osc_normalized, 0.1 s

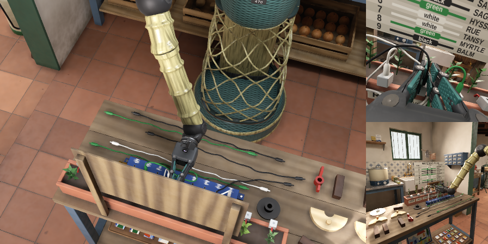R 985 -198 944, 99 -14 -3, -14 -99 -1, 11. Base. Camera 1556 -59 2308, -51 -10 -85, -18 98 0

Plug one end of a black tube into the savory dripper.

[0.000, 0.000, 0.000, 0.000, 0.000, 0.000, 0.22, 0.000, 0.000, 0.000]
